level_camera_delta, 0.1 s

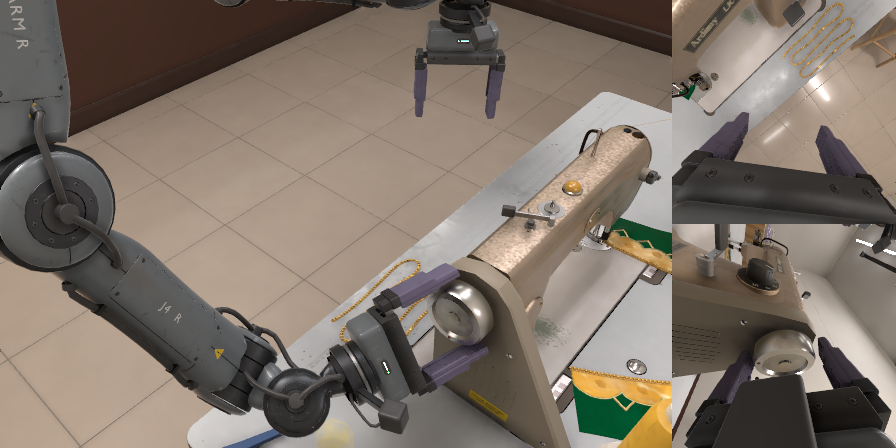R 136 549 478, 88 -21 43, -38 -86 35, 93. L 173 487 828, 0 99 -12, -100 1 8, 94. Base. Camera 1485, -1 65 76, 100 1 0

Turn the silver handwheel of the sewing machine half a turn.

R498501500500500500501 L500500500 B500500500
